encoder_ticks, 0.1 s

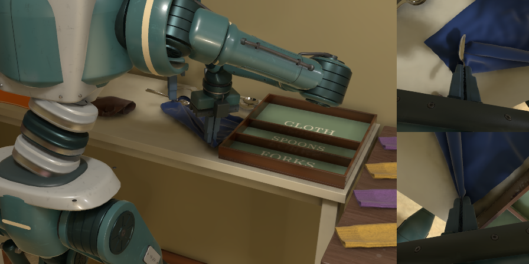R joints 48 58 -76 124 62 -79 18, 330 -196 26, 1 10 -100, 73 -68 -6, 3. L joints 75 6 -94 73 78 -81 15, 471 -30 51, -1 0 -100, -81 -59 1, 2. Torso joints 377. Base. Camera -886 -650 719, 82 33 -46, 38 -93 1
2594,2703,1185,3462,2749,1151,2258,3,2904,2112,979,2881,2935,1127,2222,2,377,0,0,2048

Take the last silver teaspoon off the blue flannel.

2594,2703,1184,3462,2750,1149,2259,0,2907,2114,980,2881,2933,1125,2221,0,377,0,0,2048
